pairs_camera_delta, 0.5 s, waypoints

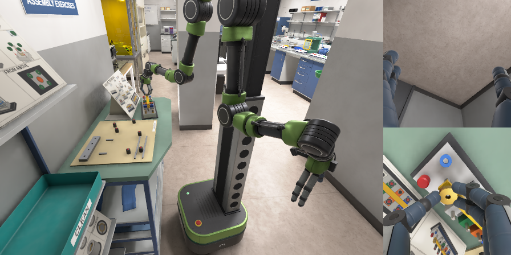R -374 -280 1552, -2 87 50, 93 20 -32, 14, tips 0 -17 144, 12 15 146, -12 14 146. L 390 202 616, 4 88 47, 81 -30 50, 126, tips 0 75 145, 12 -74 147, -12 -74 147. Base. Camera 649, 2 -86 -51

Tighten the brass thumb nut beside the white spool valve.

R: position x=+0 y=-1 z=-1 rotation rx=+0.5 ry=+5.0 rz=+3.4 grip=-14 thumb thumb_x=+0 thumb_y=+16 thumb_z=-7 index index_x=+0 index_y=-11 index_z=-4 middle middle_x=+0 middle_y=-12 middle_z=-5 | L: position x=+0 y=+0 z=+0 rotation rx=+0.1 ry=+0.0 rz=+0.1 | base forward=+0 left=+0 turn_left=+0.0
